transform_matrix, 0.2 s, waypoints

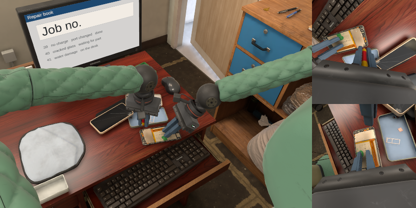R 607 -193 21, 19 65 -74, 96 -29 0, 13. L 664 -126 59, 1 -1 -100, 73 68 0, 13. Base. Camera 95 211 824, 58 -40 -71, -53 -85 4
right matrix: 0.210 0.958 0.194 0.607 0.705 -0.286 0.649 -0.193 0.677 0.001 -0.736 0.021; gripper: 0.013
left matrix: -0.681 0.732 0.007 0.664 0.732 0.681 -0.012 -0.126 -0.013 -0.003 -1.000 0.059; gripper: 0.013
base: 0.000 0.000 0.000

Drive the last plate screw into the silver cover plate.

right matrix: 0.214 0.958 0.189 0.606 0.712 -0.286 0.641 -0.194 0.668 -0.003 -0.744 0.015
left matrix: -0.945 0.327 0.011 0.664 0.327 0.945 -0.006 -0.126 -0.012 -0.002 -1.000 0.058; gripper: 0.000
